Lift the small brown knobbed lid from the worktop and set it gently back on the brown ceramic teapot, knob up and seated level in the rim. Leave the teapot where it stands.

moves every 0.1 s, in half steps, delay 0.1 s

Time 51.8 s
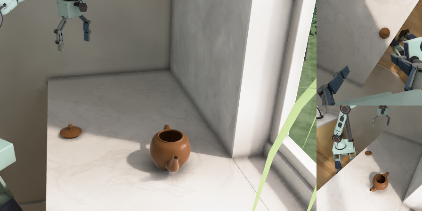C528 R418632617499600500447500415138e361587555

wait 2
Re506500495
hold
R500502497500500500490e509500489
R498506491500496497500e501494480
R497510487500492497500e492488475
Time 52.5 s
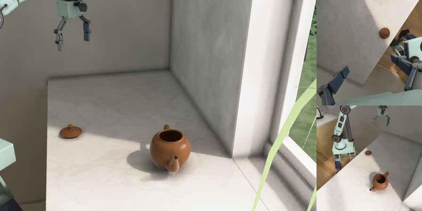C528 R418632617500600500447500415137e363587553

R496506490e497492481
Re507498486
Re512502489
Re514504488
R499502498500498500490e512502487
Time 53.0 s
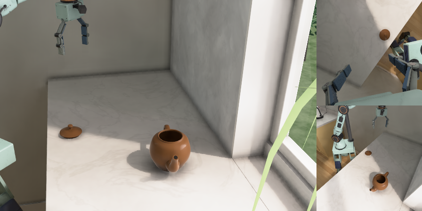C528 R418633615501600500451501413128e363586549

R495514483500490494500e485488471
R488528462499480490500e458474452
R488522465499482493500e466480458
R495510486e494494478
Re511502488
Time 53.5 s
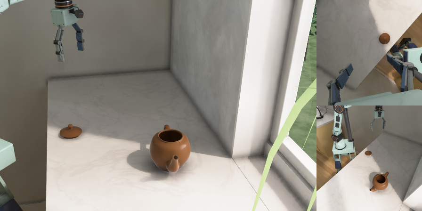C528 R416637609506600501460503408118e359583540

R501500502500500500500e518504490
R500498500500500500491e516504488
R497512484500492497500e489494478
R490532461499478490500e441478466
R487530458499478490500e438480469
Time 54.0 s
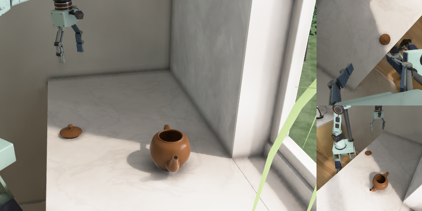C528 R416639608507600501463503407110e360582536

R491514481e477492480
R502504499500498500500e511502485
Re524506485
Re527508482
Re531508481
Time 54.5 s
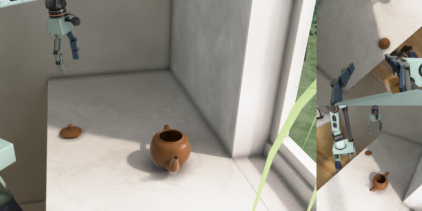C528 R414643603511599502473505404109e355580530

Re535510480
Re537512478
R499506490499496498490e519506476
R495522473500486494500e475492469
R488534460501478492481e453488459
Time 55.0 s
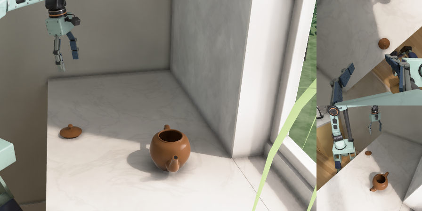C528 R414643602512599502474505404108e363583524

R486540454498474489500e471496440
R488546450498472489488e495508419
R488548444499470487500
R487550445499468487486
R488554447499466487500
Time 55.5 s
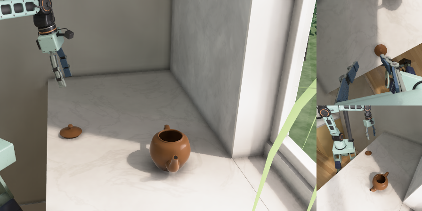C528 R411655589522597506499506400079e357583506

R490556450499468487486
R492558451499468487500
R494560457499468487486
R500564463498468489500
R503562470498470489500
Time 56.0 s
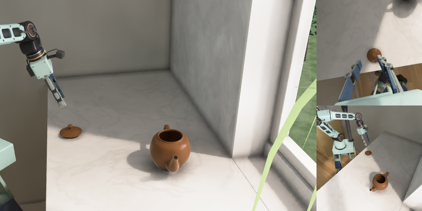C528 R409671575532594515531504405053e359593482

R505554485499476490500
R508540493499482493500
R507524499499490496500
R503512500500496497500
hold
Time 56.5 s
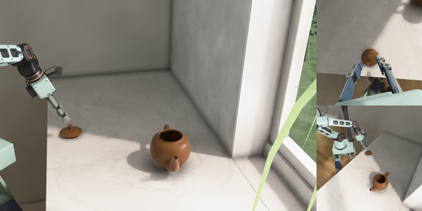C528 R411683571536591521550500413050e360598475

hold
R503502500
R505508503
R511518506e515498511
R516530510e519494518
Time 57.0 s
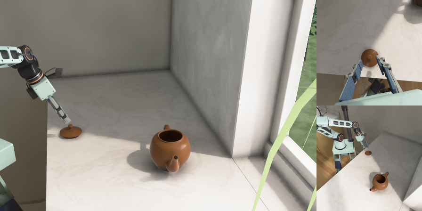C528 R411685571537591521550500413050e361598476

R519538510e517488528
R516536510e514488528
R514528507e511492522
R510518505e508494515
R505512503e504496510
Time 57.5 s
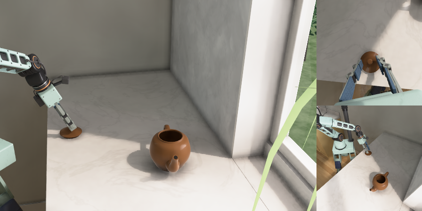C528 R416694574537591521550500413050e365596482

Re501498504
hold
hold
R500500500500498500460
R500500500500498500460
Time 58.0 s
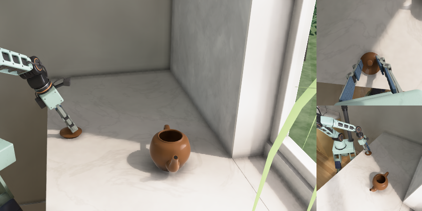C528 R416695574537591521550500413050e366595483

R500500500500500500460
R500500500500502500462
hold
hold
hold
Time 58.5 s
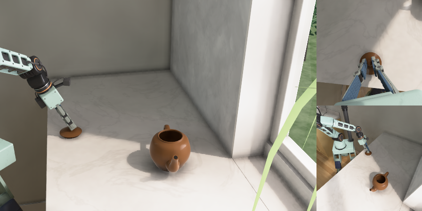C528 R416695574537590521550500413018e366595483

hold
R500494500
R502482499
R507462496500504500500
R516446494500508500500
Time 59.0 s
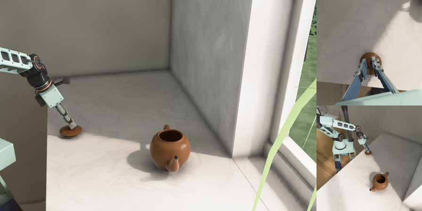C528 R417692574537591521550500413018e365595482

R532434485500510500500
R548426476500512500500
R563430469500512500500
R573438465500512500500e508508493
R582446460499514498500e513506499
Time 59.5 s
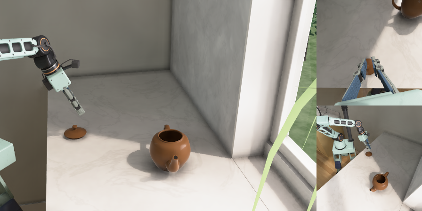C528 R429674568538591518541501409019e363597478

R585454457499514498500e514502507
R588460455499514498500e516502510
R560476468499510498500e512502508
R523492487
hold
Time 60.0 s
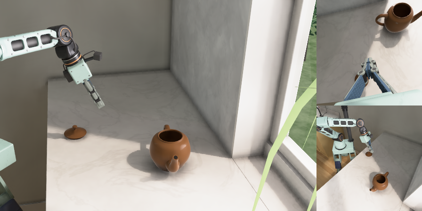C528 R448664559539591513531501405000e368599479

hold
R491502502500498500514
R478504506501496502520
R458510510500496500500
R439516516500494500524
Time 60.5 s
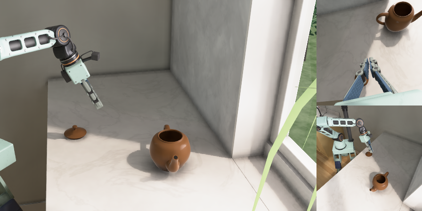C528 R446664559539591514532501405005e367599478

R421522522500490500500e474502483
R411530525500488500511e477504480
R412538527500488500500e481502485
R419542529500490500514e488502492
R440548526500490503500e497500500
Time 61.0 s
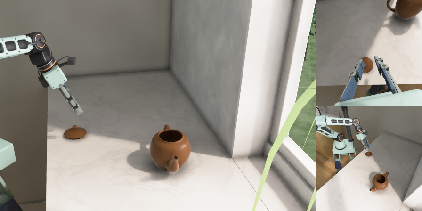C528 R423672566539590517541500409041e360598474

R462550523500490503500e505496509
R483544517501494502500e509496511
R496532511501496502500
R502518506
R501508502500498500500
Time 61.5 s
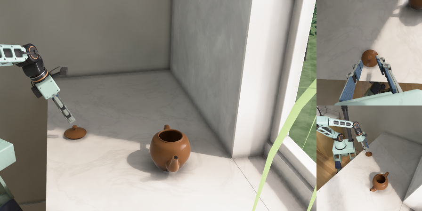C528 R416683570537591520546500411049e360597476

hold
hold
hold
R504510502
R510520505
R514530507
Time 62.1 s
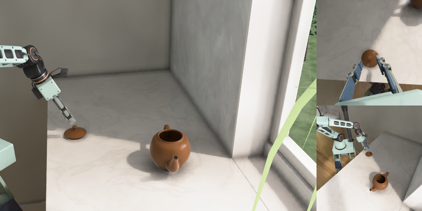C528 R416685570538591520547500412049e361597477

R517538507
R517536507
R512528508
R507518505
R504510502
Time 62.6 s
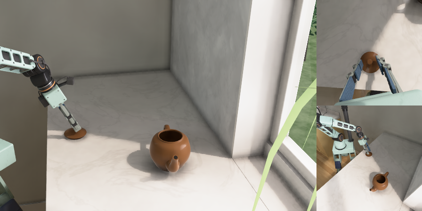C528 R420694572537591520547500412049e364594484

R503504500
hold
hold
R500500500500500500460
R500500500500500500460
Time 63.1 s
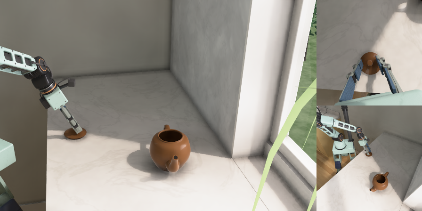C528 R421695573538591520547500412049e365594485

R500500500500500500460
R500500500500500500461
hold
hold
hold
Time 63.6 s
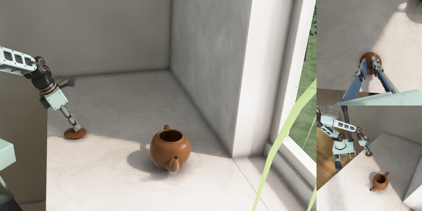C528 R421695573538591520547500412018e365594485

hold
R500492500
R502478499500502500500
R509458495500506500500
R517442493500508500500e495508483
R535430482500510500500
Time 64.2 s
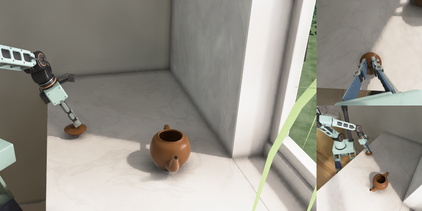C528 R422688572538591519544500410018e363594483

R553424472500512500500
R569428466500512500500
R578436461499512498500
R585446457499512498500e515506502
R589452453499514498500e524506506
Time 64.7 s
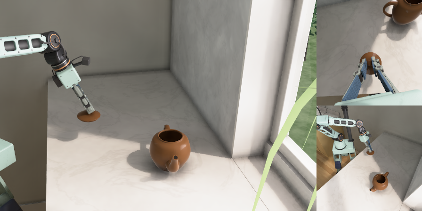C528 R439669563539591515535500406018e364597480

R592460453499514498500e526506509
R592464453500514497500e529508512
R595470451500514497500e533512513
R594474449500512497500e540514515
R595478451499512498500e544518517
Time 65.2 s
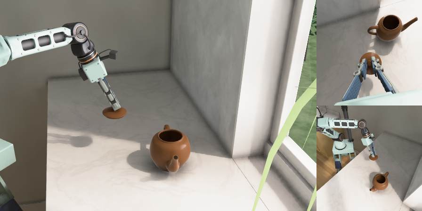C528 R465659550540591510523501403018e372600482

R597482450497514497500e550522520
R600486450499514496500e551526522
R598490451500514497500e554530525
R595496451500512497500e559534528
R592502453499512496500e557536532
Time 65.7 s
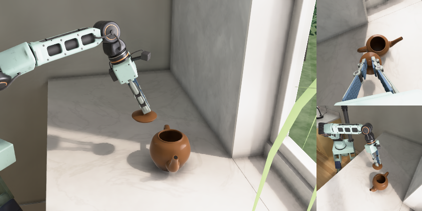C528 R492655537541591505511501401018e387607488

R582508457497512497500e550536533
R567512465497510497500
R548518476500508497500
R531520486
R516514494499502498500
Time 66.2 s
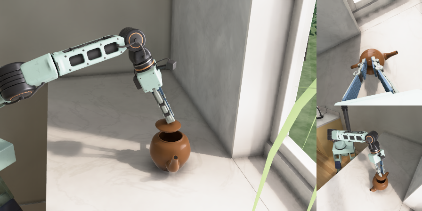C528 R510659528542591501502501400018e401617496

R504508499499502498500
hold
hold
hold
hold
R500504500
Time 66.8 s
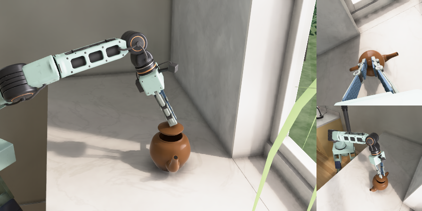C528 R511661527542591500501500400018e401618497

R500508500
R500510500
R499508498
R499510498
R500510500
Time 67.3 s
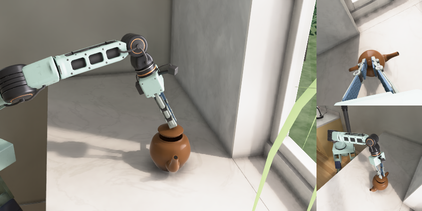C528 R511663527542591500501500400018e401618496

R501510502
R500508500
R500508500
R500508500
R500510500
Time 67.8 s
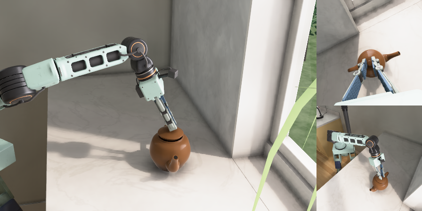C528 R511666527542591500501500400018e401618495

R500510500
R500510500
R500508500
R500508500
R500510500
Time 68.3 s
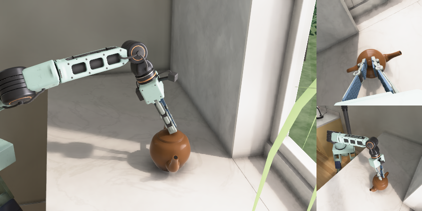C528 R511668527543590500501500400018e401619494

R500500500
hold
hold
hold
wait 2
R500500500500500500518
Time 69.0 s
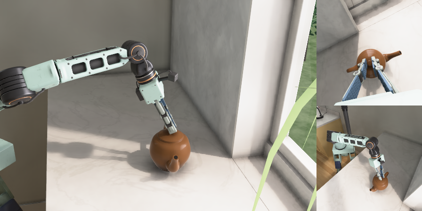C528 R511668527542591500501500400018e401619494

hold
hold
hold
hold
hold
R498496501500500500511
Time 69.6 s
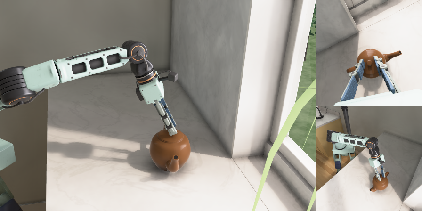C528 R511668527542591500501500400036e401619494

R496488501
R493472501500500500522
R487454501
R480436502500500500534
R473422500
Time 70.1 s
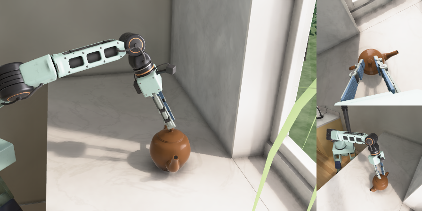C528 R509660527542591500501500400037e400616495

R470418500e484474512
R473428500e488480511
R480446499
R487466501
R493480501
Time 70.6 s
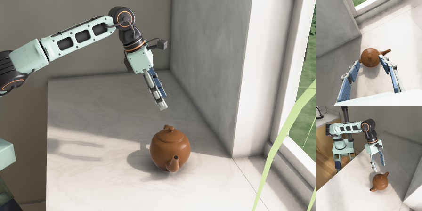C528 R502642527543590500501500400070e395609498

hold
hold
hold
hold
hold
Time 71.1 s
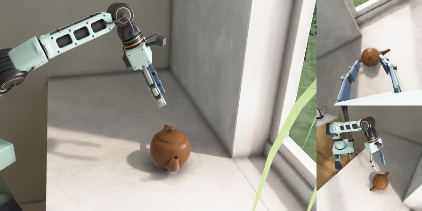C528 R502640527542591500501500400070e395609499

hold
hold
hold
hold
hold
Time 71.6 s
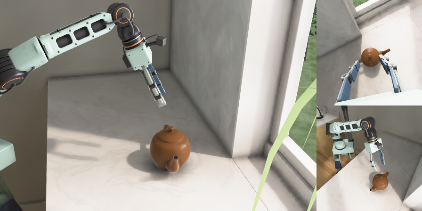C528 R502640527542591500501500400070e395609499

done
